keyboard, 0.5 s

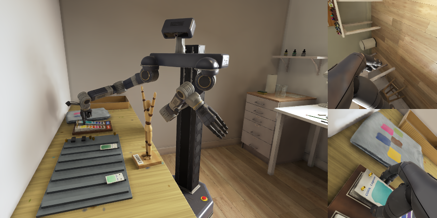R -573 493 1365, -3 100 2, -34 -3 94, 50, tips 15 14 125, 24 79 126, 6 79 125, -10 41 61, -21 40 56. L 256 348 899, 67 65 36, -21 -29 93, 96, tips 15 12 123, 21 -106 124, 4 -106 125, -13 -107 122, -28 -104 102. Base. Camera 533, 0 27 96, 100 -1 0

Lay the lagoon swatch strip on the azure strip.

R> f1 z11 thumb 0 -6 0 index 0 6 0 middle 0 6 0 ring 0 0 1
